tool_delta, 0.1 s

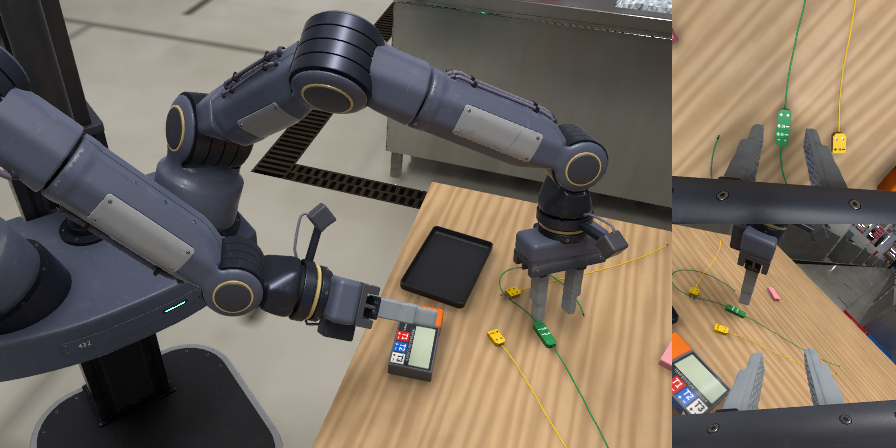R 97 575 537, 94 34 6, 27 -61 -75, 37. L 301 663 634, 6 98 -19, -96 0 -28, 37. Camera 726, 0 63 78, 100 0 0

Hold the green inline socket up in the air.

R500500500 L500500514500500500495
